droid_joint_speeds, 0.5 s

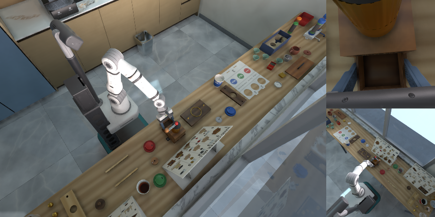R joints 62 5 132 -28 22 -130, 228 -406 39, 2 -42 -91, -100 -3 -1, 77. Torso joints 301. Base. Camera -147 -802 1212, 32 39 -87, 78 -62 1

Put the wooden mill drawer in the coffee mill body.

[0.00, 0.01, -0.01, 0.00, 0.00, 0.00, 0.07, 0.000, 0.000, 0.000, 0.000]
